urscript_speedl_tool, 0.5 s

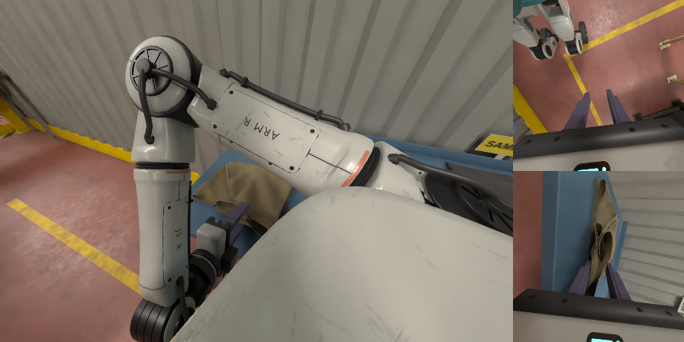R -38 394 271, 33 36 87, 13 -93 34, 36. L -410 301 -141, 0 100 0, -62 0 -78, 40. Base. Head -52 41. Camera 1258, 0 66 75, 100 0 0

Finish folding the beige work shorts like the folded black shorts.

speedl(in_tool([0.002, -0.008, -0.043, 0.01, 0.00, 0.00]), a=5) # right
rq_move(183) # right
speedl(in_tool([0.000, 0.000, 0.000, 0.00, 0.00, 0.00]), a=5) # left
rq_move(175) # left
set_base([0.000, 0.000, 0.000])
set_head([0.00, 0.00])
